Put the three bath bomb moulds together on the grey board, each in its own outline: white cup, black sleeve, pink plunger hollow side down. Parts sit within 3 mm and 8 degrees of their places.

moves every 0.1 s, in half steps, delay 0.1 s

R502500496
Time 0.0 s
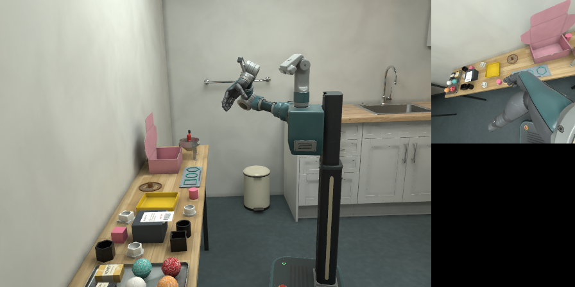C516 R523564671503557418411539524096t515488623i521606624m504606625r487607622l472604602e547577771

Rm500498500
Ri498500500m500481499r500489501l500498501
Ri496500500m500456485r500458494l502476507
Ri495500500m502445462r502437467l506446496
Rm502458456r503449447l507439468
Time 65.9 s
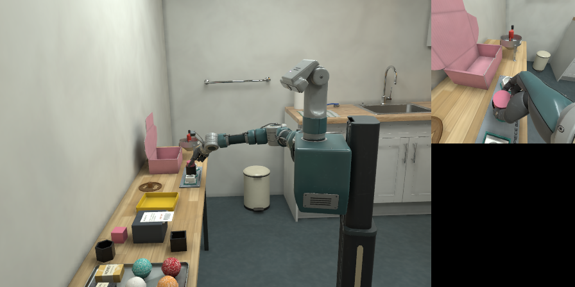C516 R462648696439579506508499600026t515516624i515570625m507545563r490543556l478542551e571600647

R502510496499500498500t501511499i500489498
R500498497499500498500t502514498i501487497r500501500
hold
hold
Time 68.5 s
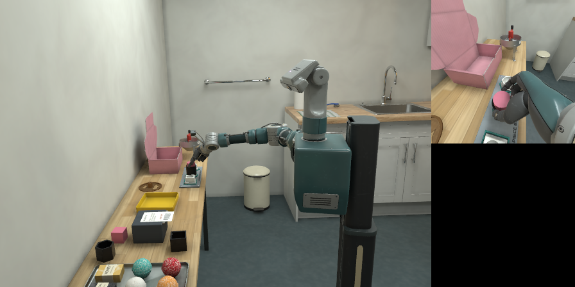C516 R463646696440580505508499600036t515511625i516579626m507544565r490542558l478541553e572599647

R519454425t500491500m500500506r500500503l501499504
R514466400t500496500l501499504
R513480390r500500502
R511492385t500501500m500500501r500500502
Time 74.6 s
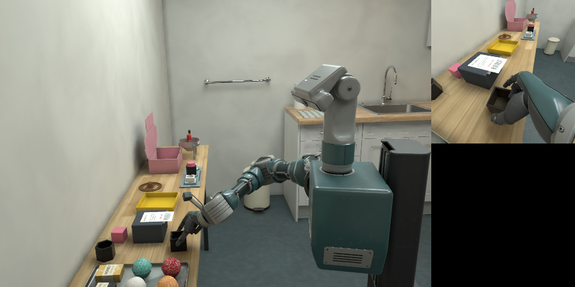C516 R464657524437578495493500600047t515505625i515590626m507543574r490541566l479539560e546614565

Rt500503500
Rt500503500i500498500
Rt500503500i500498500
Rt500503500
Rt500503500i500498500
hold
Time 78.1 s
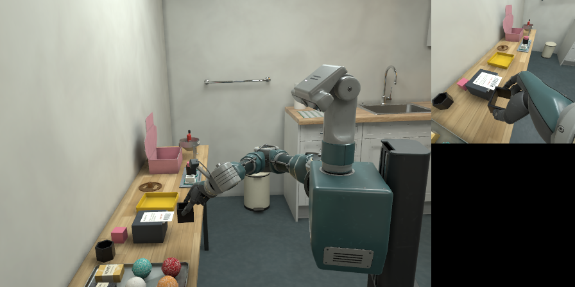C516 R471629524437578495493500600032t515514624i515578625m506545563r490543556l478542551e547603569

B505487500
B507480500
B510474500
B512468500
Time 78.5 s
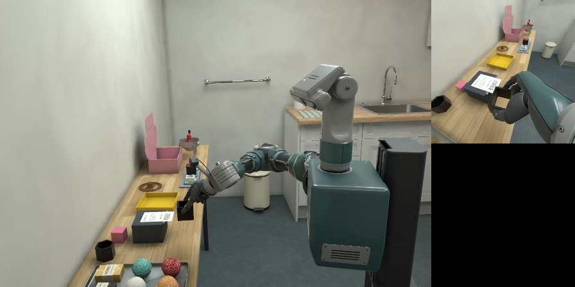C516 R470629529437578495493500600032t515514624i515578625m506545563r490543556l478542551e547603574

B514463500
B515458500
B516454499
B517450499
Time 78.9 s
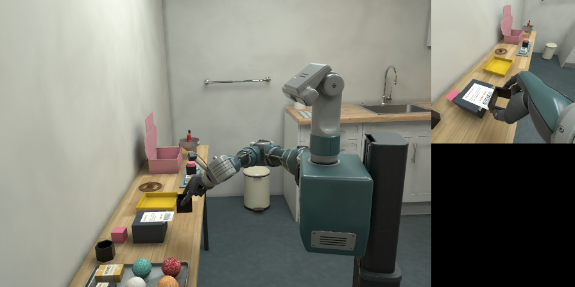C516 R468629545437578495493500600032t515514624i515578625m506545563r490543556l478542551e545603590

B519448499
B520446500
B520445500
B520444500
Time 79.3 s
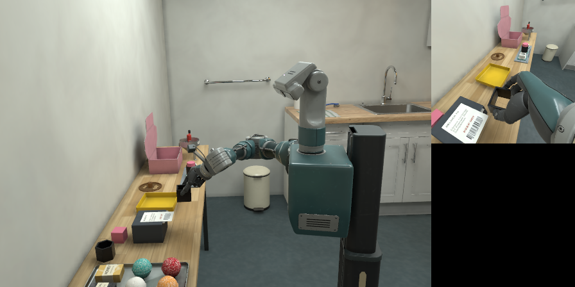C516 R466629568437578495493500600032t515514624i515578625m506545563r490543556l478542551e542603612

B520445500
B519446499
B518448500
B517451500
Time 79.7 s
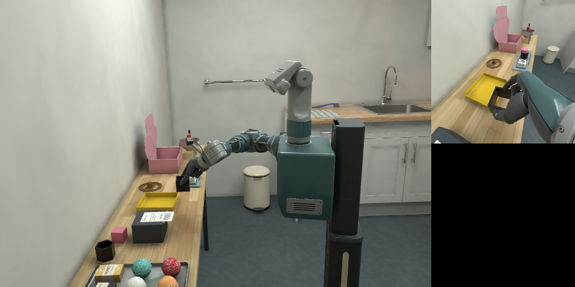C516 R463629593437578495493500600032t515514624i515578625m506545563r490543556l478542551e539603637

B516455500
B515459499
B514463500
B512469500
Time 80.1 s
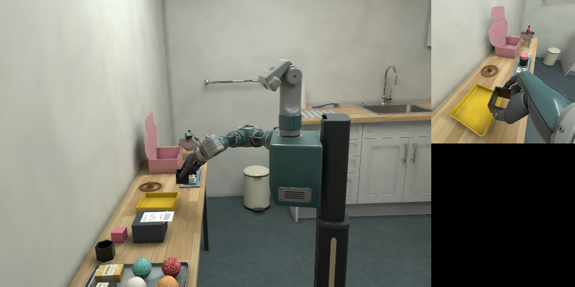C516 R460629613437578495493500600032t515514624i515578625m506545563r490543556l478542551e537603657

B509475500
B507481500
B504487500
B502494500
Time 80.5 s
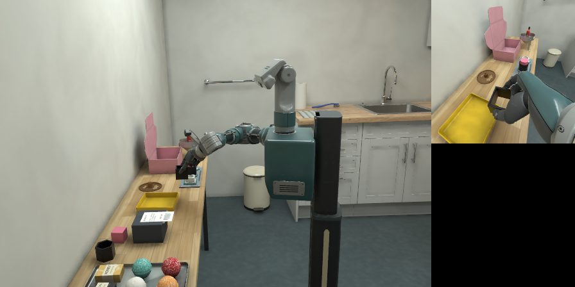C516 R459629626437578495493500600032t515514624i515578625m506545563r490543556l478542551e535603670

hold
Rt500519497
hold
hold
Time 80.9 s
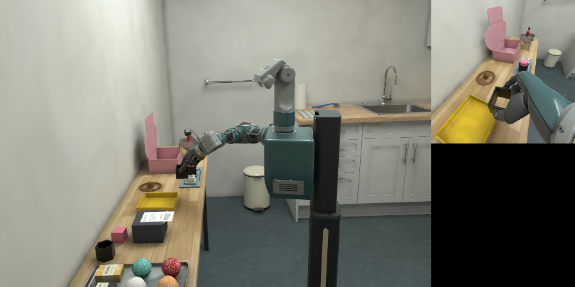C516 R459629626437578496493500600032t515514624i515579625m506545563r490543556l478542551e535603671

R505504522
R507508546500502500500
R511514574500504500500
R514516589500506500500
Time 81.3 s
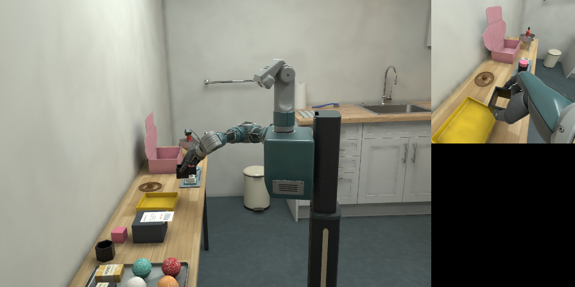C516 R459630631438578496494500600032t514514624i515579625m506545563r490543556l478542551e540602673

R515520597501506502500
R513520598501506502500
R513522598500506500500
R514524595500506500500
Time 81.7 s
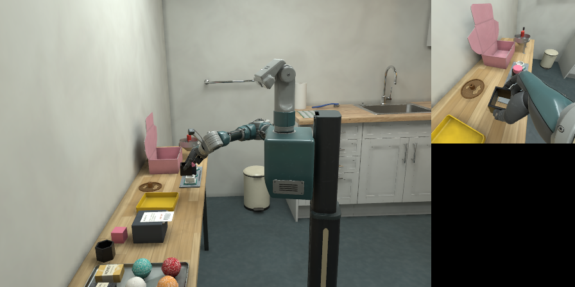C516 R462635651437578498498500600032t514514624i515579625m506545563r490543556l478542551e558600677

R513526585501506502500
R512528568
R507528543502502499500
R504526520
